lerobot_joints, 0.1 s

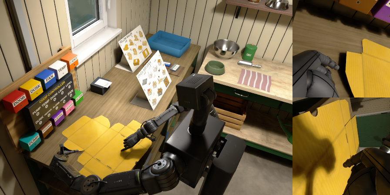R joints 49 46 -86 119 21 -38 -10, 446 -48 37, 61 -1 -79, 2 100 0, 61, tips 13 -10 103, 13 89 104, 5 37 63, -9 34 56, -18 32 51. L joints 58 34 -67 48 113 -42 34, 670 195 60, -2 -89 -46, -85 -22 47, 61, tips 13 11 103, 12 -89 103, 5 -37 63, -9 -34 56, -18 -33 50. Torso joints 796. Base. Camera -116 712 1210, 39 -66 -64, -83 -56 6
{"right_j1.pos": 48.8, "right_j2.pos": 46.4, "right_j3.pos": -85.7, "right_j4.pos": 119.3, "right_j5.pos": 20.7, "right_j6.pos": -38.2, "right_j7.pos": -9.6, "right_grip.pos": 75, "right_thumb_x.pos": 12.9, "right_thumb_y.pos": -10.3, "right_thumb_z.pos": 103.3, "right_index_x.pos": 13.0, "right_index_y.pos": 88.6, "right_index_z.pos": 104.0, "right_middle_x.pos": 4.9, "right_middle_y.pos": 36.9, "right_middle_z.pos": 62.8, "right_ring_x.pos": -8.6, "right_ring_y.pos": 34.0, "right_ring_z.pos": 55.8, "right_little_x.pos": -18.1, "right_little_y.pos": 32.3, "right_little_z.pos": 50.7, "left_j1.pos": 58.2, "left_j2.pos": 34.3, "left_j3.pos": -67.4, "left_j4.pos": 47.6, "left_j5.pos": 113.1, "left_j6.pos": -42.0, "left_j7.pos": 33.8, "left_grip.pos": 75, "left_thumb_x.pos": 12.7, "left_thumb_y.pos": 10.6, "left_thumb_z.pos": 103.2, "left_index_x.pos": 12.5, "left_index_y.pos": -88.6, "left_index_z.pos": 103.5, "left_middle_x.pos": 5.1, "left_middle_y.pos": -36.6, "left_middle_z.pos": 62.6, "left_ring_x.pos": -8.5, "left_ring_y.pos": -33.8, "left_ring_z.pos": 55.9, "left_little_x.pos": -17.7, "left_little_y.pos": -32.6, "left_little_z.pos": 50.3, "t1.pos": 795.8, "forward.pos": 0.0, "left.pos": 0.0, "turn_left.pos": 0.0}

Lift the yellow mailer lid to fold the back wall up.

{"right_j1.pos": 44.8, "right_j2.pos": 46.4, "right_j3.pos": -86.2, "right_j4.pos": 117.2, "right_j5.pos": 16.2, "right_j6.pos": -34.7, "right_j7.pos": -9.7, "right_grip.pos": 75, "right_thumb_x.pos": 12.9, "right_thumb_y.pos": -10.2, "right_thumb_z.pos": 103.7, "right_index_x.pos": 13.0, "right_index_y.pos": 87.8, "right_index_z.pos": 104.3, "right_middle_x.pos": 4.8, "right_middle_y.pos": 36.4, "right_middle_z.pos": 63.0, "right_ring_x.pos": -8.6, "right_ring_y.pos": 34.1, "right_ring_z.pos": 55.8, "right_little_x.pos": -17.4, "right_little_y.pos": 32.4, "right_little_z.pos": 51.1, "left_j1.pos": 56.1, "left_j2.pos": 31.3, "left_j3.pos": -64.5, "left_j4.pos": 42.1, "left_j5.pos": 115.5, "left_j6.pos": -43.1, "left_j7.pos": 27.0, "left_grip.pos": 75, "left_thumb_x.pos": 12.3, "left_thumb_y.pos": 10.2, "left_thumb_z.pos": 103.4, "left_index_x.pos": 12.5, "left_index_y.pos": -88.6, "left_index_z.pos": 103.5, "left_middle_x.pos": 5.1, "left_middle_y.pos": -37.3, "left_middle_z.pos": 62.6, "left_ring_x.pos": -8.6, "left_ring_y.pos": -33.1, "left_ring_z.pos": 55.8, "left_little_x.pos": -17.4, "left_little_y.pos": -32.6, "left_little_z.pos": 50.3, "t1.pos": 795.8, "forward.pos": 0.0, "left.pos": -0.1, "turn_left.pos": 0.0}
